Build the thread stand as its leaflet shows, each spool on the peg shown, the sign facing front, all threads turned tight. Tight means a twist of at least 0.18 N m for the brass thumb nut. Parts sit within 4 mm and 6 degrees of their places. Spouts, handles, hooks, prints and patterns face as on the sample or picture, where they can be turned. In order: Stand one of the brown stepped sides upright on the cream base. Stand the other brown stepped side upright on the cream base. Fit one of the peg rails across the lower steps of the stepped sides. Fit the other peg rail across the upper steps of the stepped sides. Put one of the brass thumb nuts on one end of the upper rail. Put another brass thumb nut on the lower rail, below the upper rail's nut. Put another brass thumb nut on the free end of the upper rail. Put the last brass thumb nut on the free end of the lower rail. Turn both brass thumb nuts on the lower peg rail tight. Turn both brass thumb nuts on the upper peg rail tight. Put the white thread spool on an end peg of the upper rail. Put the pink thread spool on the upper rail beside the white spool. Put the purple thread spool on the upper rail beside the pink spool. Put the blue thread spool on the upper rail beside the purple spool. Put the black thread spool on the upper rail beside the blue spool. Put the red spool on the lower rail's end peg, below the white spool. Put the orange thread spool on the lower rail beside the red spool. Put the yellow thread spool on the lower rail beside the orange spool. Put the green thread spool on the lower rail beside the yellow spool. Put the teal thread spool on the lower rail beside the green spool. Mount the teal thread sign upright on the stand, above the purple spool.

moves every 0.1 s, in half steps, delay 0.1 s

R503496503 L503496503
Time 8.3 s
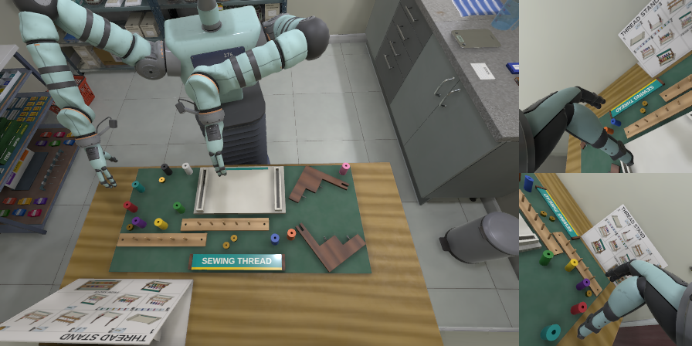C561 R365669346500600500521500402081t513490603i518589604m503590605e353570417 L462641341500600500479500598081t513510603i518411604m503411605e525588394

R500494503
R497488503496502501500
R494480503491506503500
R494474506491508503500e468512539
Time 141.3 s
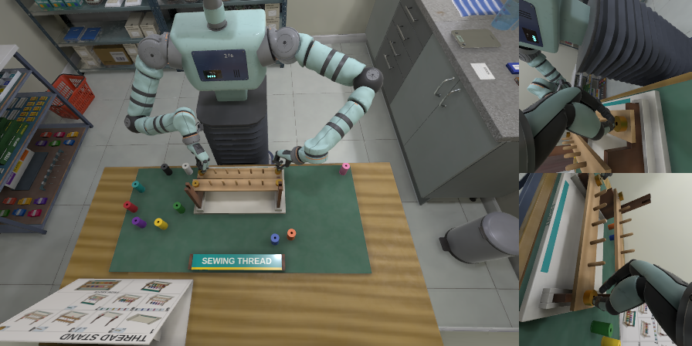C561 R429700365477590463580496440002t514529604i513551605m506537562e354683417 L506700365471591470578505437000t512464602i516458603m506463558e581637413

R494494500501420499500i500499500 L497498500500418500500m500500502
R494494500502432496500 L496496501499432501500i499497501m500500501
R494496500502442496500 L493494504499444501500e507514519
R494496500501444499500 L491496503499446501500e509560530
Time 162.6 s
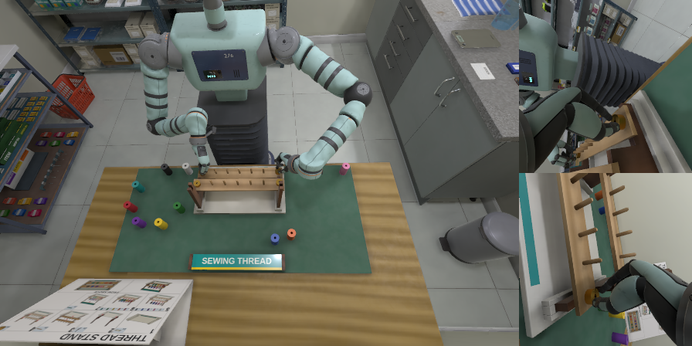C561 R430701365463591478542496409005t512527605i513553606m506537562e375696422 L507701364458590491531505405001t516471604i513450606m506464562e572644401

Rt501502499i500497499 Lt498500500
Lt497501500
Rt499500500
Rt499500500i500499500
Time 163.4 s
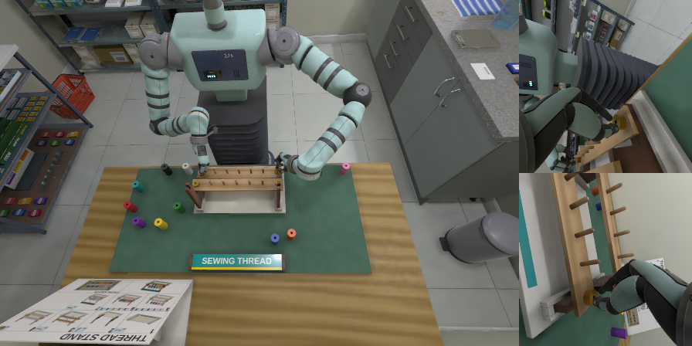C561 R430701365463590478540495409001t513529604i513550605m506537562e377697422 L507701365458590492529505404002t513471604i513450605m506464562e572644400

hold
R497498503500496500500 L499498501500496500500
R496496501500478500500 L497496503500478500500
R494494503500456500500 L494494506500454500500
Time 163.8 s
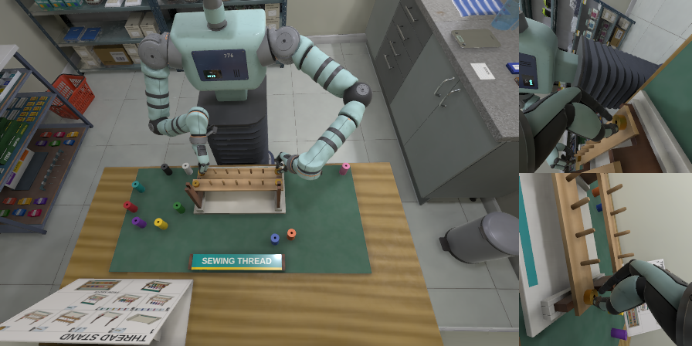C561 R429701365463590477543495410001t513529604i513550605m506537562e377697422 L507701365458590491532505406001t513471604i513450605m506464562e572644400

R493496507503430500500 L494496508500424500500e544488558
R491498508503406500500 L494498508500402500500e551478573
R491500508501396499500 L496498507500394500500e544470572
R491498505501396499500 L496498504499392499500
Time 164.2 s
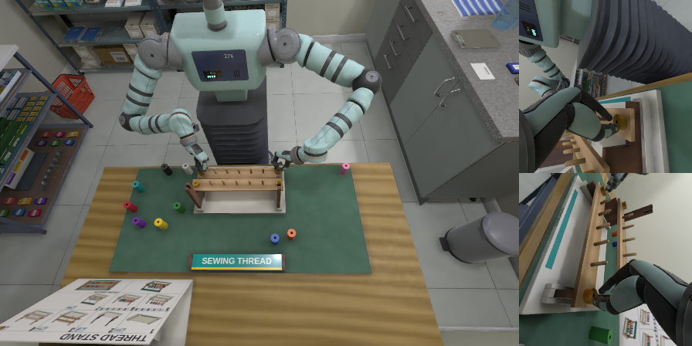C561 R429701365481590461586497449001t513529604i513550605m506537562e354683417 L506701365473591469581504442001t513471604i513450605m506464562e581641412

R493496501501412499500 L496498504500408500500
R493496498502430496500 L491496505498428504500e509486519
R494498497503438497500 L490498504499436501500e508536526
R494498497503432500500 L490498504500430500500e498600538
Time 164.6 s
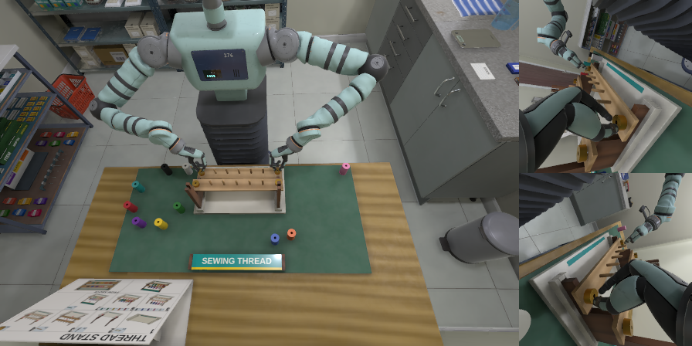C561 R428701366507591458599496509001t512529604i513550605m506537562e338662413 L505701365497591458600504503001t513471604i513451605m506464562e585634420

R493496498500412500500 L494498500499408499500e479640536
R493496498501398499500 L499496496497390500500
R496496496501394499500 L499494493497384500500
R499500496501402499500 L496498493496394498500e395642474
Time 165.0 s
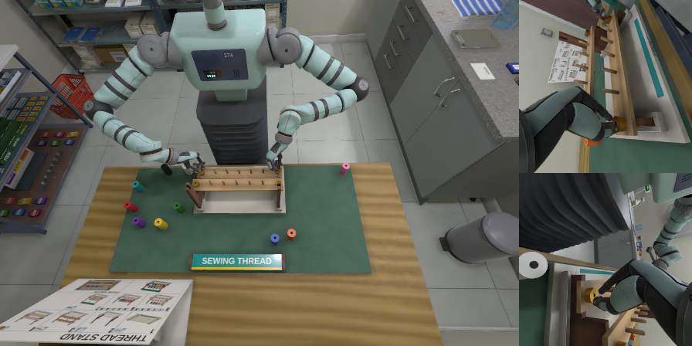C561 R428700365532591472572496570001t512529604i513550605m506537562e341655405 L505701365525591467574504568001t513471604i513451605m506464562e581660426

R499506496503422500500 L496504496497416497500e390620483
R499510499501454501500 L497508500500452497500
R501508504499504501500 L498508504500504497500
R503506509499550501500 L501510507500550497500
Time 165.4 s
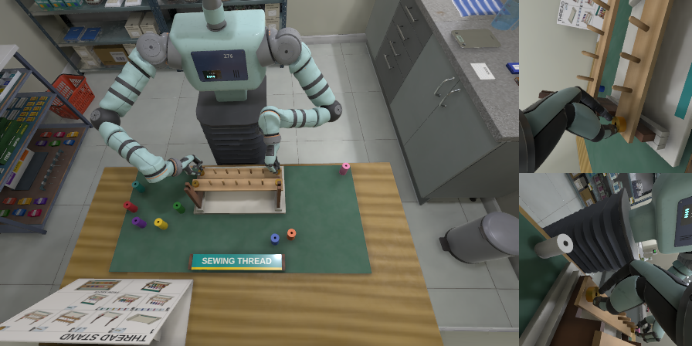C561 R428702364542590490533495594001t512529604i513549605m506537562e352654394 L505702364537591482533505594001t510471604i513451605m506464562e561684423

R503508509500584503500 L504510507500584497500t504500501
R503508506500602503500 L507508504501602499500t506501501
R503510503499604501500i499502501 L508508503503608500500
R504510502500600500500i499503501e469514552 L508508500501604501500t508501501
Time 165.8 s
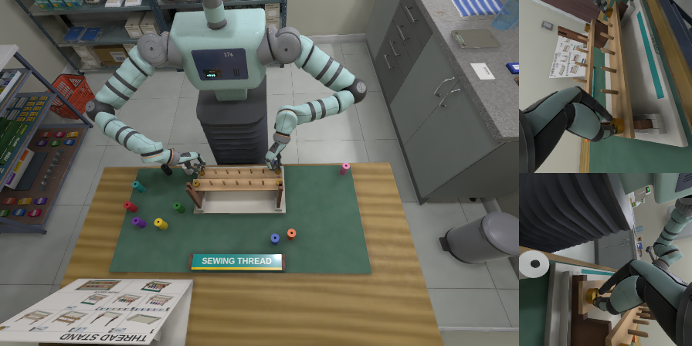C561 R428702365526591467583497555001t512529604i513548605m506537562e342656404 L505702366521590463583504556001t508471604i513451605m506464562e579662425

R506508503501584499500i500502501e490542545 L510508496501586501500t509501501
R504508502500570497500e509566541 L510508490501570501500t510500501
R503508497500566497500e522572534 L509508489501562501500t510500500
R504508496500574500500e540580528 L509510489501570501500t510500500e489504477
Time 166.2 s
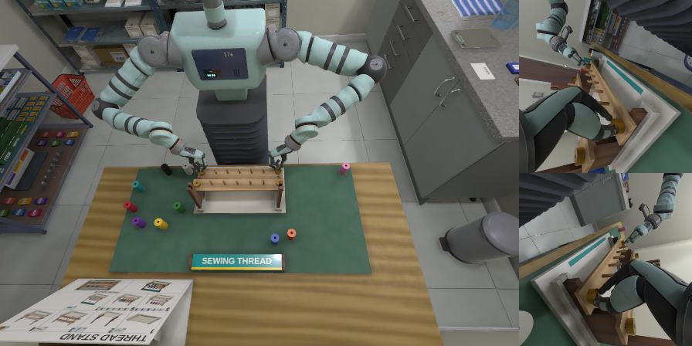C561 R429702366503590457600495498001t512529604i513549605m506537562e339663414 L506702366496590457600503497001t510471604i513451605m506464562e585637421

R506508494501594501500i500502500e573604524 L506510489503592500500t510500500e481546468
R506508492500610500500e613622522 L504508490504610504500t509502501e466554444
R506508489499616499500e648622527 L503508489503616506500e451544422
R504506490499606499500 L499508487501606504500
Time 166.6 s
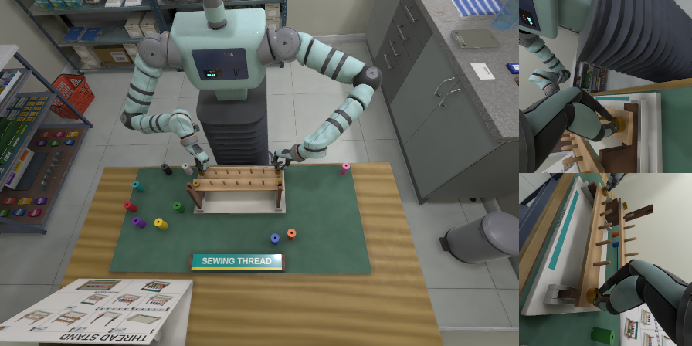C561 R429702366474590466574495432001t512529604i513549605m506537562e354684419 L507702366469591471574504432000t513469604i513451605m506464562e582640414

R500502494500586500500 L496504490501584501500t508503501
R497496497500552500500i499505502 L494500494503550500500t507504502
R497490500500500500500 L496496498503500500500t505505502
R496488504500452500500t501500500 L496492504501454499500t504506502
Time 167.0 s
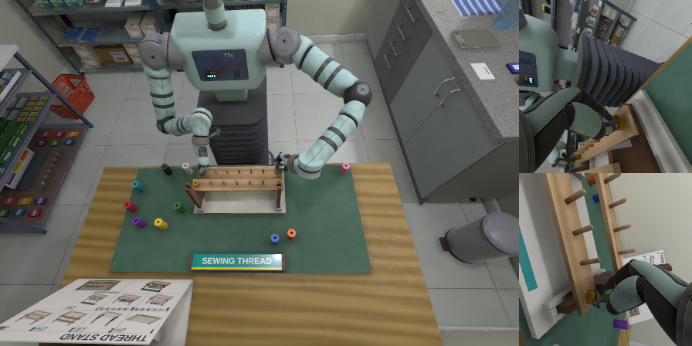C561 R429702365461590482533495406003t512528604i513551606m506537562e383700425 L506701365458590490533505406000t517468604i513451605m506464562e572644401

R493490507500418500500i500499500e352428461 L494494508500418500500t502507502
R493496510500398500500i500498499 L494496508500398500500t500506501
R490498510501386499500 L496500507499386499500t498503500e545458570
R490496507503392497500 L496498504497392500500t495499499e533448552
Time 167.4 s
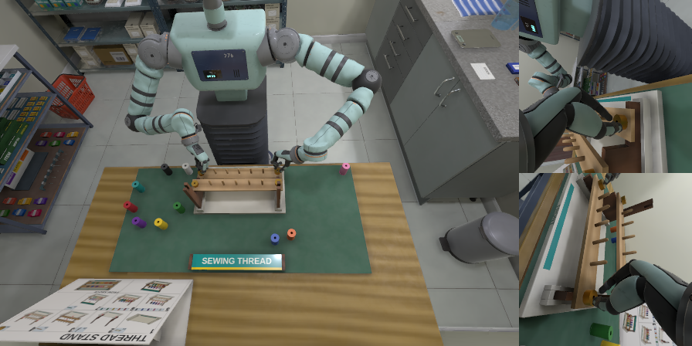C561 R429701365478590462584497445002t513529604i513550606m506537562e357686419 L506701365475591468584504445005t519474606i513451605m506464562e581641413

R490494501502414496500 L494494503497414503500t495497499
R493494498502432496500 L493496504498432504500t496497499
R496498498501438499500 L493498504500440503500e505542526
R496498498501428499500 L491498503501430501500e498604538
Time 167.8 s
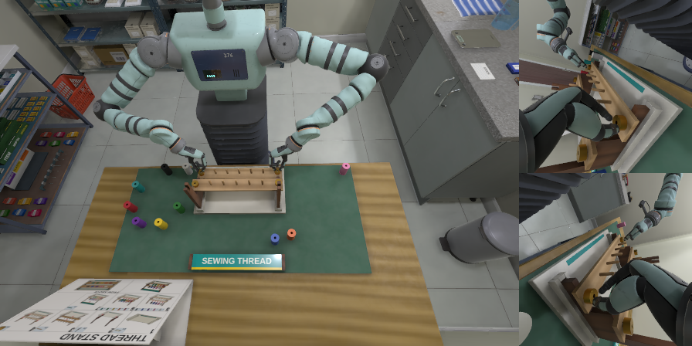C561 R428701365505590458600497505002t513529604i513550605m506537562e339665415 L505701365498591458600504504002t513472605i513451605m506464562e585633420

R493498498501408499500 L494500500499406499500e475648535
R494494497501394499500e535488444 L497496494497390497500
R496494496501390499500 L497494491497386500500e414652485
R497500494501398499500 L496498493496396498500e393642478
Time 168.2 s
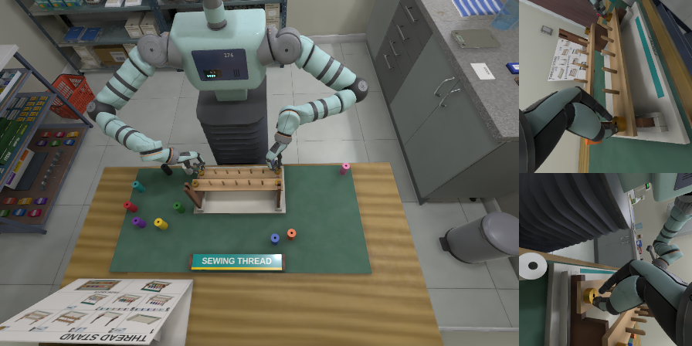C561 R428701365531591472572496569002t513529604i513550605m506537562e341657406 L505701365526591468572504569002t512471604i513451605m506464562e580661425

R499506496501418499500 L499504496497418497500e394614485
R500510500501456501500 L499510501499456496500
R501506504500508503500 L500508506500508497500
R500506508500552503500 L501510507500554497500
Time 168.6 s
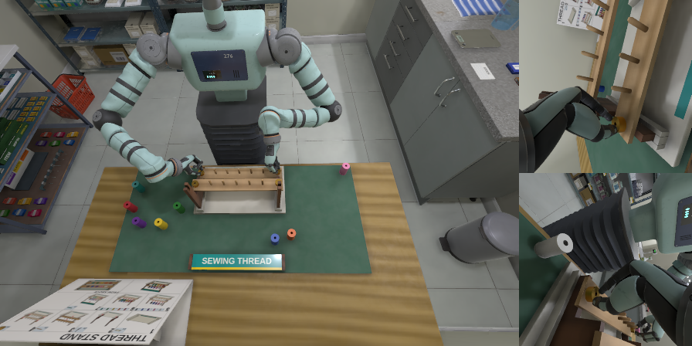C561 R428702364542590490534495594002t513529604i513549605m506537562e352656394 L505702364537591481533506594001t510471604i513451605m506464562e561684423

R503508509499586501500 L506510506501586499500t504500501
R504508507499604501500i500501501 L507508504503604500500t506500501
R504508504500606503500 L508508503503608500500t507500501
R504508502500600500500i500502501 L508508500501602501500t508501501
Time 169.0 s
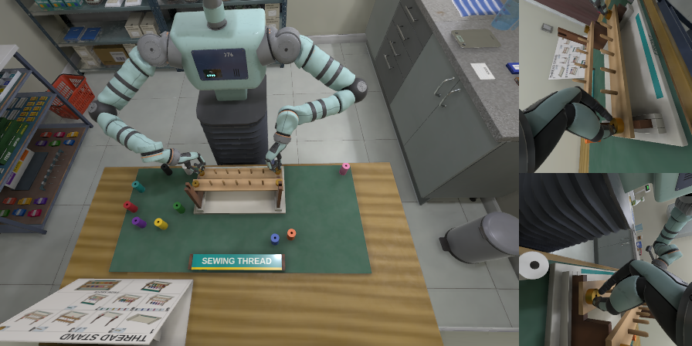C561 R428702365525591466584496554001t513529604i513548605m506537562e342659406 L505702366520591462584504554001t508470604i513450605m506464562e580661425

R504508502500582497500i500502501e492544546 L510508496500584503500t509501501
R506508500500570497500i500502501e513572546 L510508490500570503500t510501501
R503508497500566500500e526572536 L509508489501562501500t511501500
R504508496500574500500e545580529 L510510488501570499500t511501500e489508474
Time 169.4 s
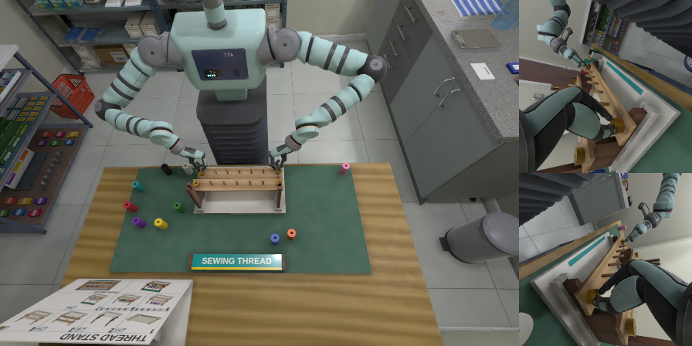C561 R429702366502590457600496497001t513529604i513549605m506537562e339666415 L506702366494590458600504496001t510470604i513451605m506464562e586637421

R506510494500596500500e579604527 L507510490503594500500
R506508492500612500500e620620527 L504508490504612504500t509503501
R506508489499616499500i500502500e653618533 L502508487503616506500
R503506489499604499500 L499506487503604503500t509503502
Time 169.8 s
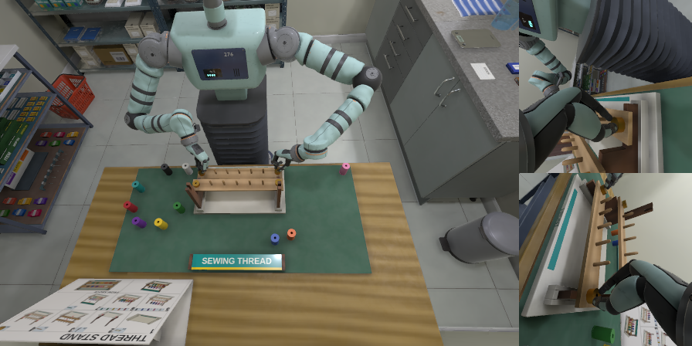C561 R429702366474590466572495431001t513529604i513549605m506537562e356687420 L507702366468591472572504431000t513469603i513450605m506464562e581640413

R499502493500584500500 L497504489501582501500
R497496497500546500500t500501500i499505501 L496500493501546501500t507505502
R497490503500496500500i499505502 L494496500501496499500
R496488504500450500500e411468474 L494494506501448499500t504507502
